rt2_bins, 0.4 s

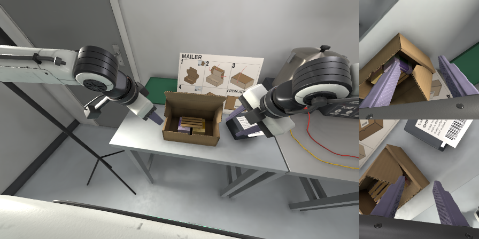R 449 -149 1022, 36 16 -92, -71 -59 -38, 55. L 446 164 1032, 43 -10 -90, 52 84 15, 75. Base. Head 9 49. Camera 147 12 1369, 65 10 -75, 15 -99 0

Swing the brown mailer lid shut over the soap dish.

0 131 117 139 176 165 60 146 133 137 142 148 149 71 106 128 128 128 128 128
